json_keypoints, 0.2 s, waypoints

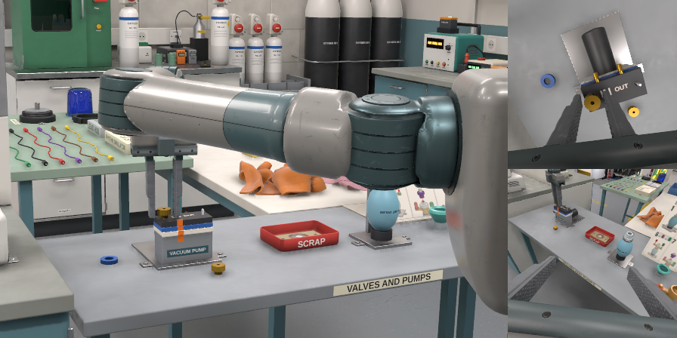R 535 -60 275, 44 74 -51, 85 -53 -3, 128. L 644 589 112, 0 0 -100, 23 -97 0, 38. Base. Camera -1016 413 568, 98 0 -22, 0 -100 2
{"right": {"points": [482.9, -148.9, 336.7, 472.4, -21.3, 277.5, 598.2, -99.2, 272.6]}, "left": {"points": [643.8, 588.4, 231.7, 650.5, 560.4, 111.7, 636.9, 616.7, 111.8]}, "base": [0.0, 0.0, 0.000]}

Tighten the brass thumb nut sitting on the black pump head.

{"right": {"points": [483.0, -148.7, 337.0, 472.5, -21.2, 277.8, 598.2, -99.1, 272.7]}, "left": {"points": [643.5, 588.7, 232.1, 666.2, 570.6, 112.2, 621.2, 607.0, 112.1]}, "base": [0.1, 0.1, 0.000]}
